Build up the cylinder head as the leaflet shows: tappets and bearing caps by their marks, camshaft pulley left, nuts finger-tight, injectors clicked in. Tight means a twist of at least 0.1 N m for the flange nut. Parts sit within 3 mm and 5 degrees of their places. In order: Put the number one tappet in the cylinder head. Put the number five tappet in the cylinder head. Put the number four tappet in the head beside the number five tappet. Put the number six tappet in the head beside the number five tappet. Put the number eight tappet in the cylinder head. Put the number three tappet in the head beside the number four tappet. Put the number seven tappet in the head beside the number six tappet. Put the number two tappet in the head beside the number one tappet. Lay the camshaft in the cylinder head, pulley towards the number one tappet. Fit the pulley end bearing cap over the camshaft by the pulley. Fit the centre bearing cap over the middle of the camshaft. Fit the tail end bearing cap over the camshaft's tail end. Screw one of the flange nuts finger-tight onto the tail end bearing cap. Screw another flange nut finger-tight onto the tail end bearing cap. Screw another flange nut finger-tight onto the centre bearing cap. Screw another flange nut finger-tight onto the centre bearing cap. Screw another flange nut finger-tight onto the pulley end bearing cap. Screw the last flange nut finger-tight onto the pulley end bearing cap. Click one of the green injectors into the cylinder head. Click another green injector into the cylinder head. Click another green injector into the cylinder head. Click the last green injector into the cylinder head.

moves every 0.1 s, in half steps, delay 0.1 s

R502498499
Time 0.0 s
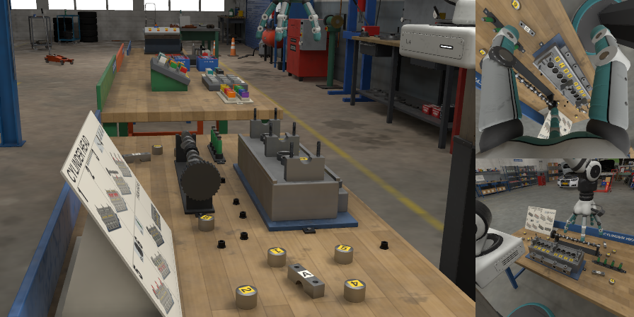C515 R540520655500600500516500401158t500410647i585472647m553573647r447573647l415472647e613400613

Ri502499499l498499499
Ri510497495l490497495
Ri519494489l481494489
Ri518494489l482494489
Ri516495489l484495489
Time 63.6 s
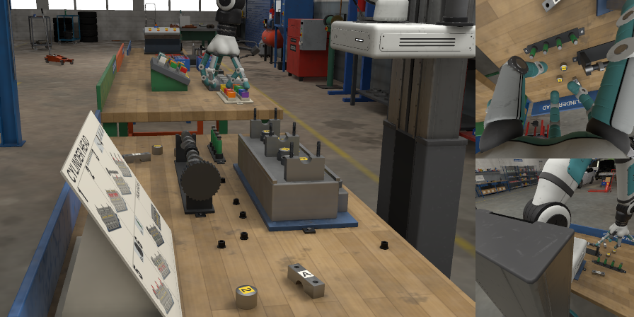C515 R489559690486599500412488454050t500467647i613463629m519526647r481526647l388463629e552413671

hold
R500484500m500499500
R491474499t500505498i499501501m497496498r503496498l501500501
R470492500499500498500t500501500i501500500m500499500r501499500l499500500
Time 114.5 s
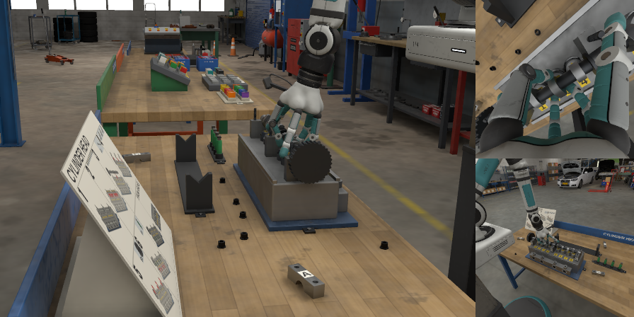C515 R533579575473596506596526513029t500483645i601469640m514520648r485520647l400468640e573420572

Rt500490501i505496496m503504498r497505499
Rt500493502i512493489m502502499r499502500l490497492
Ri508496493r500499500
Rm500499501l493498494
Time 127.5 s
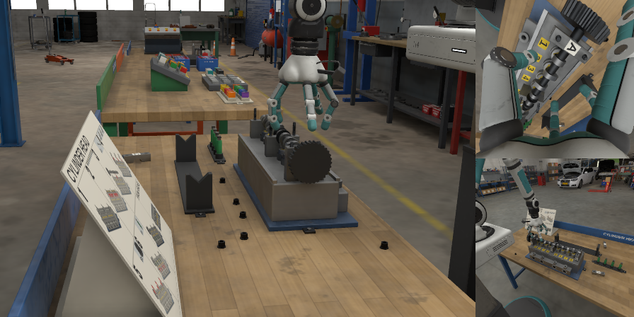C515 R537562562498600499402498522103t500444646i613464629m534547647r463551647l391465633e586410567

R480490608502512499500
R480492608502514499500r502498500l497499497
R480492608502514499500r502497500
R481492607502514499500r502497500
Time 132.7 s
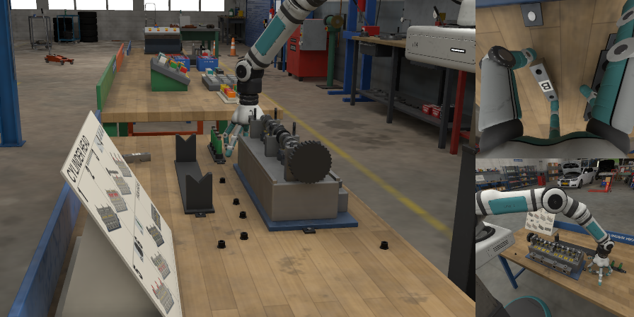C515 R512611682500600500434500575100t500442646i613464629m534547647r466547647l388464630e568479632

hold
Rt500506500r505493500
Rt500509500r507489499
Rt500512499r508485497
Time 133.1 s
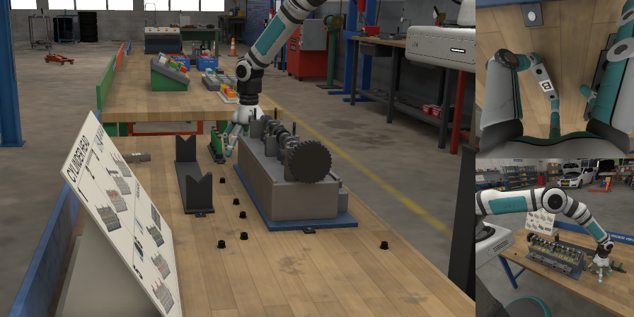C515 R512611682500600500434500575090t500449647i613464629m534547647r471541647l388464630e568479632

Rt500515497r508483496
Rt500516496r506482496
Rt500518494r504481496
hold
hold
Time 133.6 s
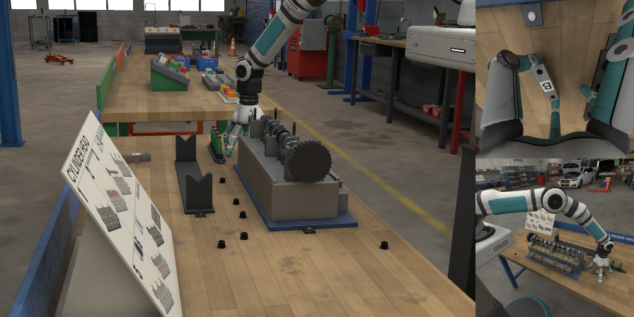C515 R512611682500600500434500575089t500452647i613464629m534547647r472542648l388464630e568479632

hold
R502474499500498500500
R503448497500494500500
R502416493500486500500
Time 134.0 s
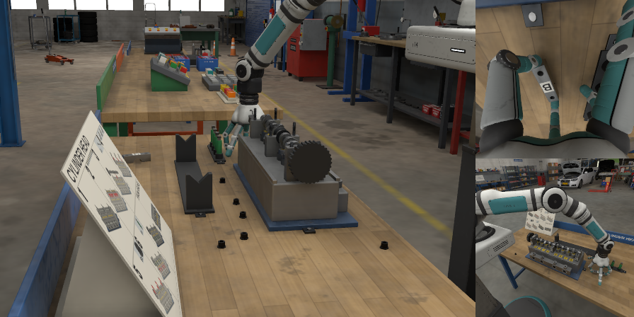C515 R512610682500600500434500575089t500454646i613464629m534547647r469543648l388464630e568478632

R505396485500480500500
R506386476500474500500
R509390467500470500500
R513398453499466498500
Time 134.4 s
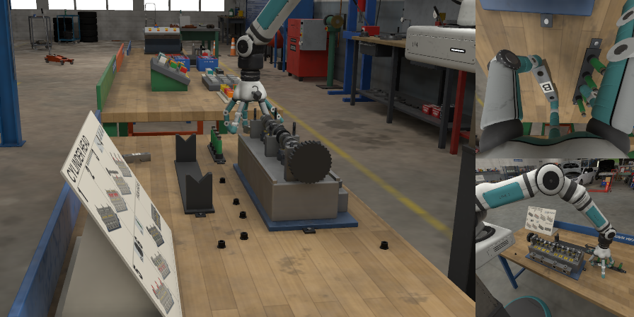C515 R513590679499600500424499565089t500454646i613464629m534547647r468543648l388464630e570459629

R514404439499462498500
R518416425499460498500
R522426413500460500500
R523442404498460501500
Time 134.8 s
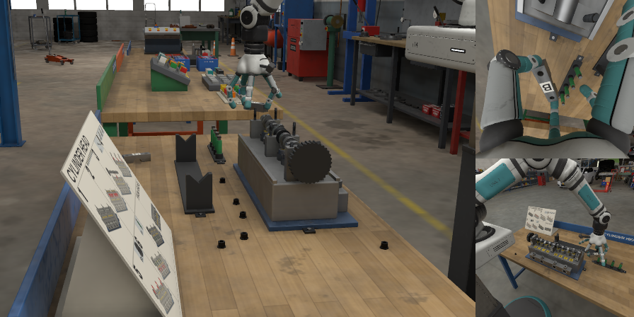C515 R515570667500600501409500542089t500454646i613464629m534547647r468543648l388464630e575438620

R524454397497458499500
R525468393499458498500
R526478390499458498500
R528486390500460500500
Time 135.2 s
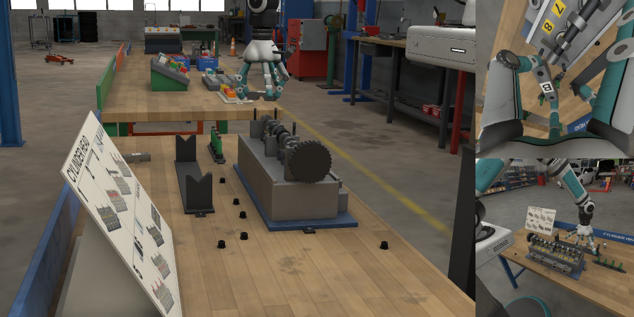C515 R520560648500600500401500516089t500454646i613464629m534547647r468543648l388464630e580423607

R528490390500460500500
R528490390497462499500
R526490390497464499500
R526492390500466500500
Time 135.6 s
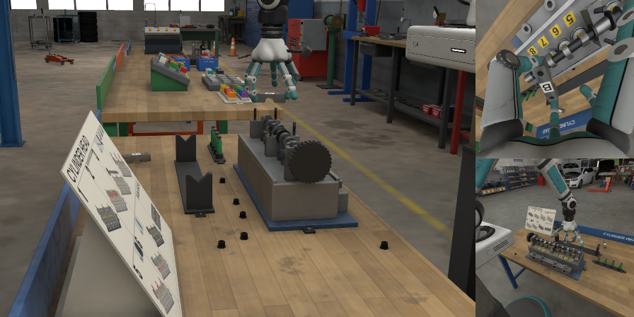C515 R526558622500600500402500482089t500454646i613464629m534547647r468543648l388464630e584415595

R527496392500470500500
R525504399498474501500
R522516413498480501500
R514526446497488499500
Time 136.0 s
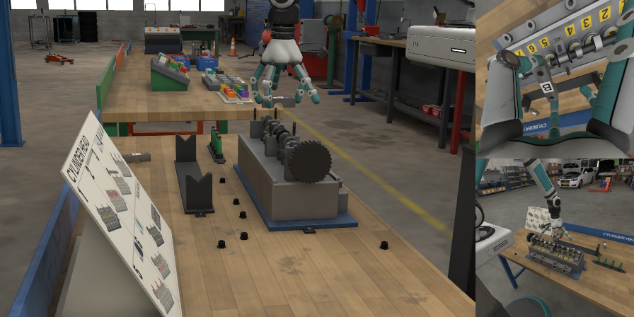C515 R531557599500600501408500460089t500454646i613464629m534547647r468543648l388464630e587410584

R507530478497494499500
R503520497
hold
R503498501
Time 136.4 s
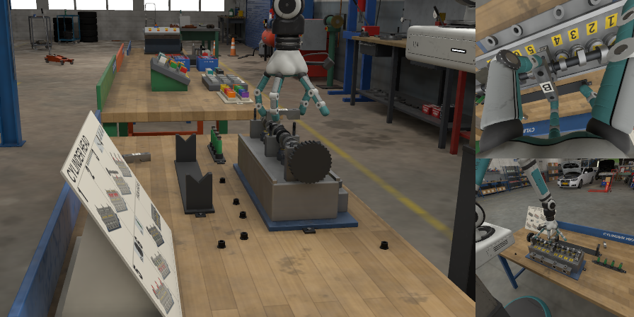C515 R532563591500600500411500454089t500454646i613464629m534547647r468543648l388464630e583412582

hold
hold
hold
R501500502
R501500504
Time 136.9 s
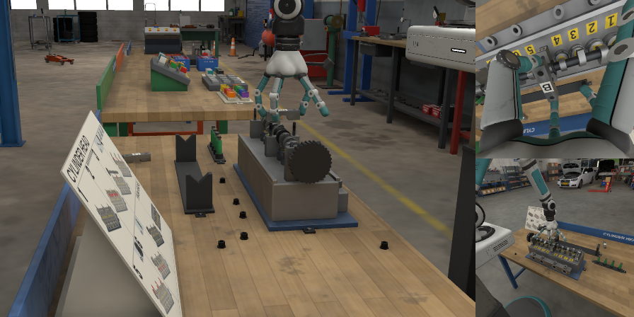C515 R532563591500600500411500454089t500454646i613464629m534547647r468543648l388464630e583412582

hold
hold
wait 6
R503500501501498502500
R507502502499494504500
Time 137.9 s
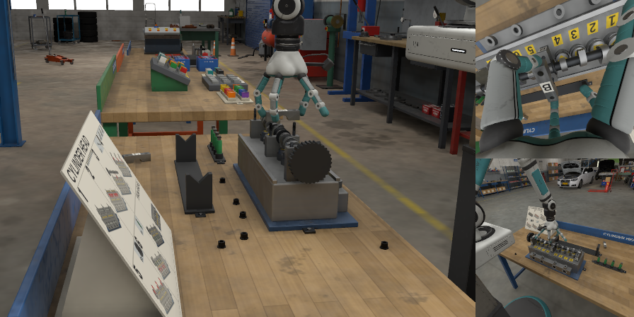C515 R532563591500600500411500454089t500454646i613464629m534547647r468543648l388464630e583413582

R508504504499494504500
R505504502
R503506501
R500508500
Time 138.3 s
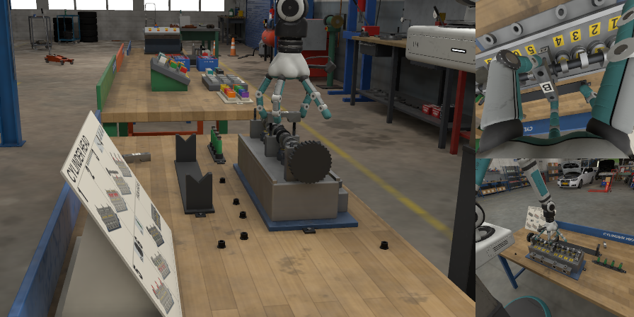C515 R533565592498600499413498452089t500454646i613464629m534547647r468543648l388464630e583413583

R501510502
R503510501
R503508501
R502508499
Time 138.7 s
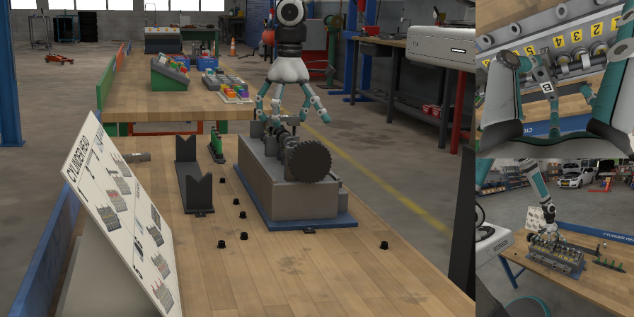C515 R533567592498600499413498452089t500454646i613464629m534547647r468543648l388464630e581414583

R502510499
R503510501
R503510501
R503510501
